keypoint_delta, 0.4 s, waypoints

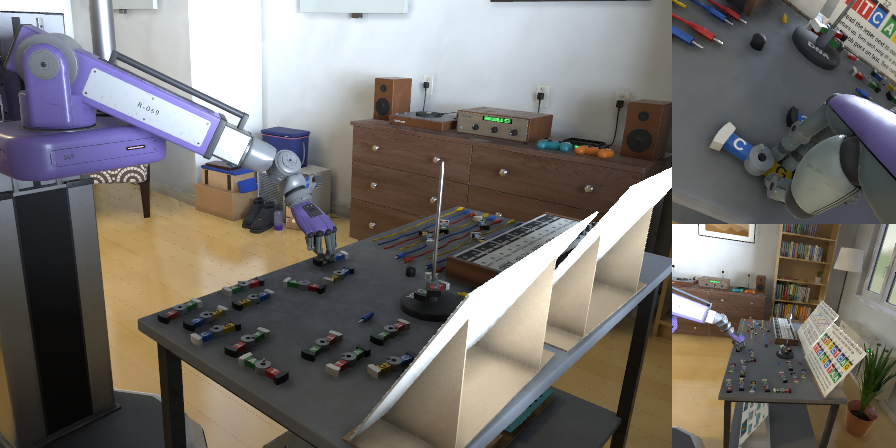R -15 509 1312, 8 99 7, 66 0 -75, 9, tips 15 37 122, 24 62 123, 6 59 123, -8 30 72, -16 31 63. Base. Camera 525, 1 31 95, 100 -3 0

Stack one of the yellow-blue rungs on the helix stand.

R501496499505500494493500508t501511496i499496499m500493497r500498494l500499496 B500500500
